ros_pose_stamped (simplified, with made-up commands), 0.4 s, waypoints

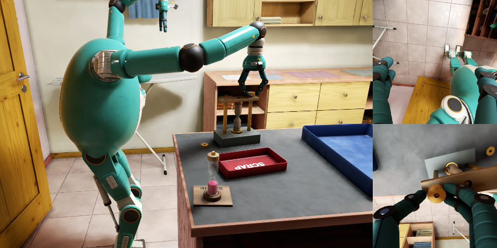R 580 -296 1072, 0 0 -100, -100 6 0, 27, tips 0 -22 145, 12 22 147, -12 22 147. L 289 331 1297, 0 0 -100, 0 -100 0, 126, tips 0 75 145, 12 -74 147, -12 -74 147. Base. Camera 127 -1403 1355, 15 93 -34, 99 -16 -1
right_pose: {position: {x: 0.5796, y: -0.2964, z: 1.0723}, orientation: {x: -0.685, y: 0.728, z: 0.001, w: 0.001}}
right_gripper: {position: 0.0273}
right_thumb: {thumb_x: 0.0000, thumb_y: -0.0225, thumb_z: 0.1450}
right_index: {index_x: 0.0115, index_y: 0.0221, index_z: 0.1470}
right_middle: {middle_x: -0.0115, middle_y: 0.0217, middle_z: 0.1466}
left_pose: {position: {x: 0.2893, y: 0.3309, z: 1.2966}, orientation: {x: -1.000, y: 0.000, z: 0.000, w: 0.000}}
left_gripper: {position: 0.1261}
left_thumb: {thumb_x: 0.0000, thumb_y: 0.0751, thumb_z: 0.1454}
left_index: {index_x: 0.0115, index_y: -0.0741, index_z: 0.1465}
left_middle: {middle_x: -0.0115, middle_y: -0.0741, middle_z: 0.1465}
base: {forward: 0.0000, left: 0.0000, turn_left: 0.000}

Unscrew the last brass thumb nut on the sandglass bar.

right_pose: {position: {x: 0.5785, y: -0.2979, z: 1.0722}, orientation: {x: -0.289, y: 0.957, z: 0.000, w: 0.001}}
right_gripper: {position: 0.0315}
right_thumb: {thumb_x: 0.0000, thumb_y: -0.0244, thumb_z: 0.1450}
right_index: {index_x: 0.0115, index_y: 0.0238, index_z: 0.1470}
right_middle: {middle_x: -0.0115, middle_y: 0.0238, middle_z: 0.1467}
left_pose: {position: {x: 0.2890, y: 0.3315, z: 1.2970}, orientation: {x: -1.000, y: 0.000, z: 0.000, w: 0.000}}
